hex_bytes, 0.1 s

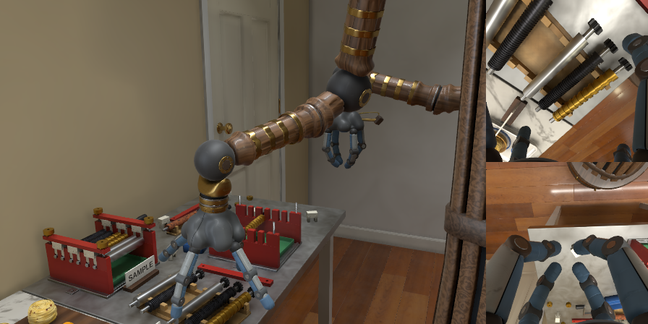R 327 328 1337, 1 100 0, -96 1 -26, 31, tips 0 -25 178, 26 0 179, 0 26 178, -26 0 179. L -83 464 806, -7 100 5, 57 0 82, 195, tips 0 110 179, 146 0 158, -1 -110 179, -143 0 160. Base. Camera 1309, -1 23 97, 100 3 0

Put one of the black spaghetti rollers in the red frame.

800800800800800800D718008008008008008008008008008008008007F68048657E37F481A000800800800800800800800800800800800800800800800
